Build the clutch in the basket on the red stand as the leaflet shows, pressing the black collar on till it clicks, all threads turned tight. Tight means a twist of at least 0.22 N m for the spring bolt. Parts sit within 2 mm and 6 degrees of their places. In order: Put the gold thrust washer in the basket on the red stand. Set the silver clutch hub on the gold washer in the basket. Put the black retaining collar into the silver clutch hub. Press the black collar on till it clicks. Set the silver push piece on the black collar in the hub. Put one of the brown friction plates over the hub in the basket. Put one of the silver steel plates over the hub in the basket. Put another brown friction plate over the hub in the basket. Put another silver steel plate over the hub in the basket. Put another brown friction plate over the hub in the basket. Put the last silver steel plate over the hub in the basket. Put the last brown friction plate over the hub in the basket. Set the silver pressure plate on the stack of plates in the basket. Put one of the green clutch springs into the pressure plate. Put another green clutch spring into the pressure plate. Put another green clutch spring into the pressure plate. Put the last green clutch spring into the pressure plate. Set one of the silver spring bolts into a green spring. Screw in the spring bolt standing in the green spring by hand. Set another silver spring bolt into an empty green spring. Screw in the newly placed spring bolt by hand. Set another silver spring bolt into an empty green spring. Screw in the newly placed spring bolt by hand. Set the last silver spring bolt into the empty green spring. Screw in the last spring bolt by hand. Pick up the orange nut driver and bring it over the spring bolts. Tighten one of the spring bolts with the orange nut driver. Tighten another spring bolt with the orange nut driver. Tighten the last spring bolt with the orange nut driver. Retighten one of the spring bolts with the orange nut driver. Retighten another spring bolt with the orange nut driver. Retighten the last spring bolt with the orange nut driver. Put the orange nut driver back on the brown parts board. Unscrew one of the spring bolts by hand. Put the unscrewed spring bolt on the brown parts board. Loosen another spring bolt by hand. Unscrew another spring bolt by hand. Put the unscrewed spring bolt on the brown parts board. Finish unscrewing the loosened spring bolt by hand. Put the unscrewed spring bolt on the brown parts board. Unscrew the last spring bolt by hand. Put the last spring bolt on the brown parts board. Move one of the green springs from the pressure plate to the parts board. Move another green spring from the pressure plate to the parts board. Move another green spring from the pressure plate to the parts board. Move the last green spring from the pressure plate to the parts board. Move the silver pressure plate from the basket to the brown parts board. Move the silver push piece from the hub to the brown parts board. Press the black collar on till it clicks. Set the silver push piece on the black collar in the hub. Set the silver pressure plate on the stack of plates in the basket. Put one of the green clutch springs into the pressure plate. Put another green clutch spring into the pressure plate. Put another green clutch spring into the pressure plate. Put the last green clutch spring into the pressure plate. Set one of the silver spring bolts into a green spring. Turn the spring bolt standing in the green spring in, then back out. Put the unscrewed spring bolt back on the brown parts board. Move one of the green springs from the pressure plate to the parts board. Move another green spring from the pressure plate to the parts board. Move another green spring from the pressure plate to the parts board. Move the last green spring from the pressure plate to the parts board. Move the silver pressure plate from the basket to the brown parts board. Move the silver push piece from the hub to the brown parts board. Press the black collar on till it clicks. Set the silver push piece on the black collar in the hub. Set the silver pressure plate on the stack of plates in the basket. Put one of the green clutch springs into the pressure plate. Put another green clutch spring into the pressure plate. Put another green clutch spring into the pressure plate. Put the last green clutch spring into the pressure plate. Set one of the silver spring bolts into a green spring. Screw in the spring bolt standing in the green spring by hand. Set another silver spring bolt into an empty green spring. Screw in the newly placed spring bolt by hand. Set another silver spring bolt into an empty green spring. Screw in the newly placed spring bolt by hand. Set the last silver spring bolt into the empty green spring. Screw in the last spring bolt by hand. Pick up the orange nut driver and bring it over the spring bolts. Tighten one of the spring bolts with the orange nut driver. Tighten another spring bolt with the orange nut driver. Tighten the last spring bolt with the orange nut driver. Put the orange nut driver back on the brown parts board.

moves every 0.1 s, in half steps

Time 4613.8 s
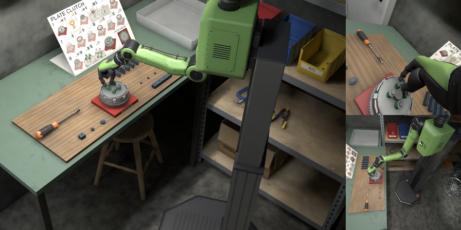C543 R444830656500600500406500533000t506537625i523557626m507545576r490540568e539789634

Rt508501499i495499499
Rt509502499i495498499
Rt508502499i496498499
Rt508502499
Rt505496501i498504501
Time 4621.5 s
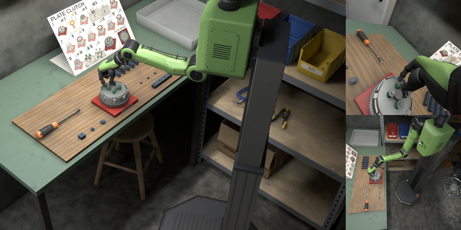C543 R444830656500600500406500533000t505539625i524556626m507545576r490540568e539789634

Ri497499499
Rt507500499i497499499
Rt507501499i496499499
Rt507501499
Rt506501500
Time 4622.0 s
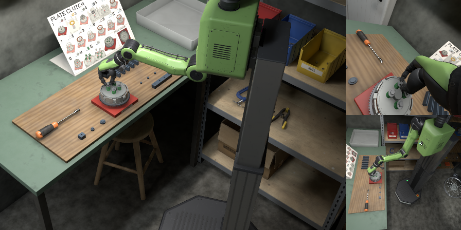C543 R444830657500600500406500533000t509538624i519557625m507545576r490540568e539789634

Rt502494501i500505501
Rt501492501i501508501
Rt500492501
Rt496497500i504503500
Rt493502500i507498500
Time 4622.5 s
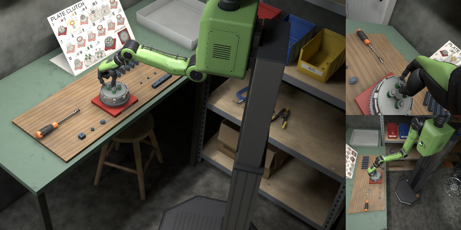C543 R444830656500600500406500533010t509530625i520565626m507545576r490540568e539789634

Rt491505500i508495500
Rt494506500i506494500
Rt499506500i502494500
Rt504507500i498494499
Rt505507499i495493498
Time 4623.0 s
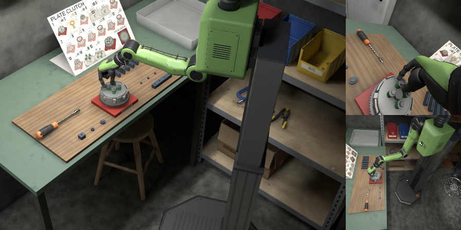C543 R444830656500600500406500533000t503537625i528557626m507545576r490540568e539789634

Rt505504500i496496499
hold
Rt504502500i498498499
Rt505502500
Ri498498499
Rt505502499i498498499
hold
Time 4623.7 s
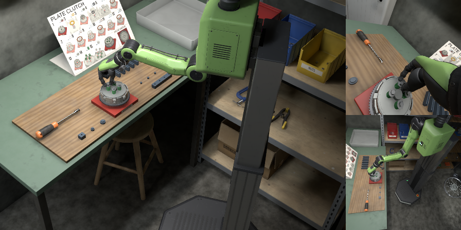C543 R444830656500600500406500533000t506538625i523556625m507545576r490540568e539789634

Ri498498499
Rt504501500
Rt500497500i500503500
Rt498494501i502505501
Ri503506501
Rt497496500i503503500
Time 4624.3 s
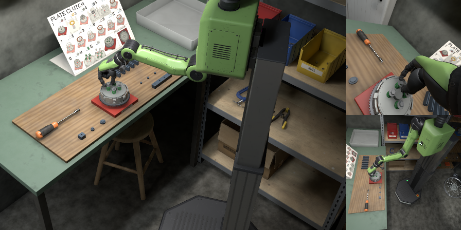C543 R444830656500600500406500533004t505534625i524561626m507545576r490540568e539789634

Rt497500500i504500500
Rt496502500i504498500
Rt497503500i504497500
Rt500504500i501496500
Rt503506499i498495499
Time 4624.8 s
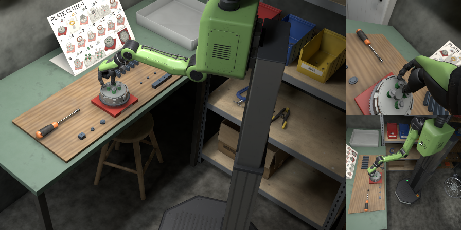C543 R444830656500600500406500533002t501534625i529559626m507545576r490540568e539789634

Rt505507499i495493499
Rt506505500i495495499
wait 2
Rt504502500i499497499
hold
Ri499498499
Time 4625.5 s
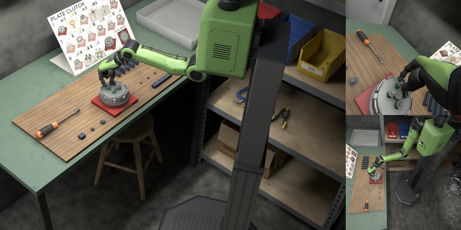C543 R444830656500600500406500533000t505538625i525556626m507545576r490540568e539789634

hold
Ri498498499
hold
Rt500499500i500501500
Rt498497500i502502500
Rt497496500i504504500
hold
Rt498498500i503501500
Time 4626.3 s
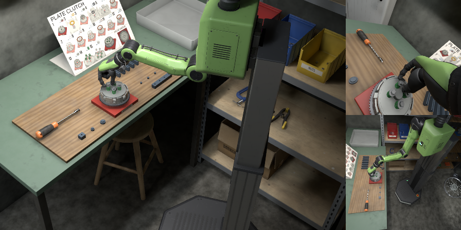C543 R444830656500600500406500533003t502535625i527561626m507545576r490540568e539789634

Rt498500500i502499500
Rt498501500
Rt499503500i500498500
Rt501504500i498496500
Rt504506499i496494499
Rt506507499i496493499
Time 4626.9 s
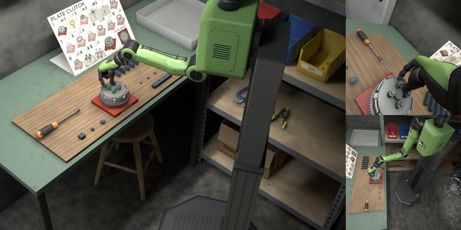C543 R444830656500600500406500533000t502538625i527556626m507545576r490540568e539789634

Rt506503499i497496499
Ri498497499
hold
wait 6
Rt502502500
Rt498499501i501501500
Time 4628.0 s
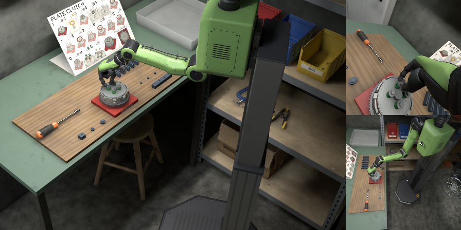C543 R444830656500600500406500533000t505539624i525556626m507545576r490540568e539789634

Rt496496501i504503500
Rt497495500i503504500
Rt502494500i499506500
Rt507493500i492506500
Rt511494500i489506500
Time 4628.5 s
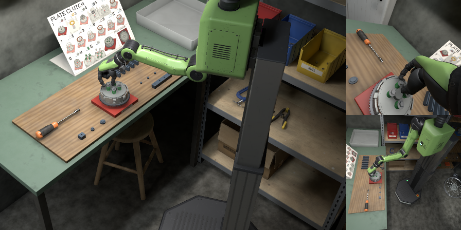C543 R444830656500600500406500533008t507531625i523564626m507545576r490540568e539789634

Rt499500500i501500500
Rt501500500i499500500m500500499
Rt505498500i496501500m500499498r500500498
hold
hold
